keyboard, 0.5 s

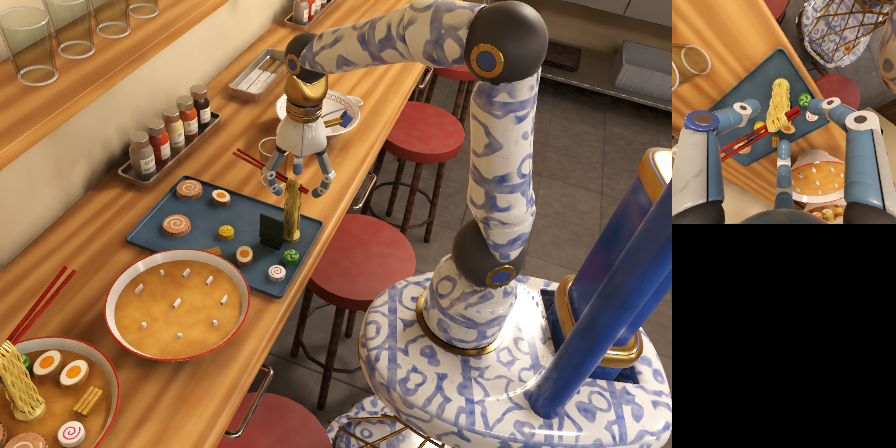R 5 690 824, 0 100 0, 4 0 -100, 62, tips 0 -39 146, 34 19 146, -34 19 146. Base. Camera 1721, 8 69 72, 99 -11 0

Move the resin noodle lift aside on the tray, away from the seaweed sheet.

> f48 w1
